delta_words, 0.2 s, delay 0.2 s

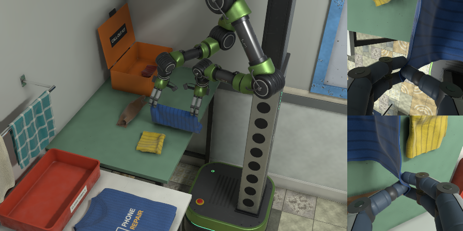R -87 1257 1746, -34 88 -32, -22 -41 -89, 0, tips 0 -4 142, 12 4 144, -12 4 145. L 111 1257 1673, -21 90 -37, 28 42 86, 0, tips 0 3 141, 12 -6 144, -12 -5 144. Base. Camera 1401, 1 60 80, 100 -1 0

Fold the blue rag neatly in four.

R left 3 down 15 near 8 tipnear 1 tipright 1t500513493i500488494m500489495 L left 3 down 15 near 8 tipaway 0 open 1t500490495i500510495m500510495 B500500500
